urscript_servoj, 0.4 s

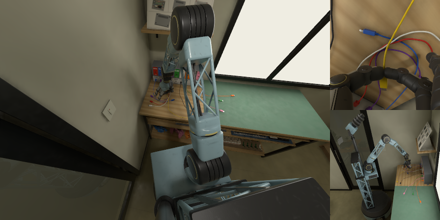R joints -3 39 -1 107 0 25 -104, 739 23 849, 15 -1 -99, -28 96 -5, 0, tips 0 -13 158, 30 94 177, 0 7 160, -30 93 177. Torso joints 485. Base. Camera 11 188 1626, 56 -12 -82, -21 -98 0
servoj([-0.0567, 0.6863, -0.0204, 1.8728, -0.0068, 0.4370, -1.8078])
rq_move(255)
set_thumb([0.000, -0.013, 0.158])
set_index([0.030, 0.094, 0.177])
set_middle([0.000, 0.007, 0.160])
set_ring([-0.030, 0.093, 0.177])
set_torso([0.485])
set_base([0.000, 0.000, 0.0000])

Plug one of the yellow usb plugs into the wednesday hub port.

servoj([-0.1197, 0.8441, -0.2434, 1.6297, 0.1024, 0.5628, -1.4652])
set_thumb([0.000, -0.007, 0.155])
set_index([0.030, 0.093, 0.177])
set_middle([0.000, -0.004, 0.154])
set_base([0.000, 0.000, -0.0002])
